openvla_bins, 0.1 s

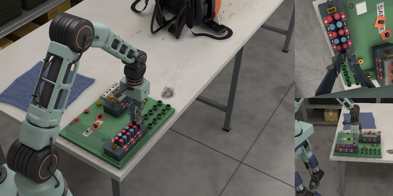R -45 75 1581, 0 76 66, -82 -37 43, 18. Base. Camera 2066, 0 -75 -66

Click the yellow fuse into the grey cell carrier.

128 124 124 128 128 128 33 128 128 128
